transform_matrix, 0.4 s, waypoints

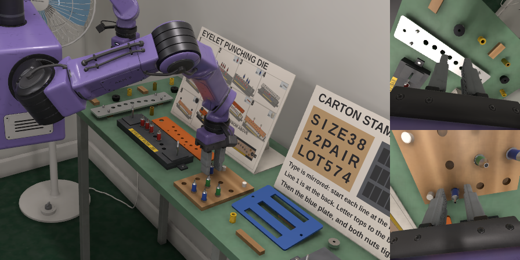R 521 -191 36, 0 0 -100, -98 -18 1, 32. L 442 305 122, 0 0 -100, 81 59 0, 26. Base. Camera -154 -1363 902, 40 77 -49, 90 -42 8
right matrix: 0.175 -0.984 -0.005 0.521 -0.984 -0.175 -0.004 -0.191 0.003 0.005 -1.000 0.036; gripper: 0.032
left matrix: -0.592 0.806 -0.003 0.442 0.806 0.592 0.002 0.305 0.004 -0.001 -1.000 0.122; gripper: 0.026
base: 0.000 0.000 0.000

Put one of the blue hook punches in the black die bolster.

right matrix: 0.175 -0.985 -0.004 0.520 -0.985 -0.175 0.000 -0.190 -0.001 0.004 -1.000 0.035; gripper: 0.007
left matrix: -0.592 0.806 -0.003 0.442 0.806 0.592 0.001 0.306 0.002 -0.001 -1.000 0.122
